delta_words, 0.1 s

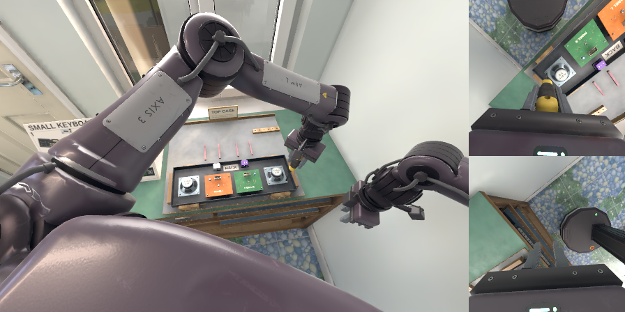R 342 556 165, 0 100 1, -37 0 -93, 25. L 219 538 347, 0 100 0, -76 0 65, 31. Base. Head 22 55. Camera 732, 0 82 57, 100 0 0

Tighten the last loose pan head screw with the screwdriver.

R right 0 L down 2 away 2 cw 27 close 31 B500500500
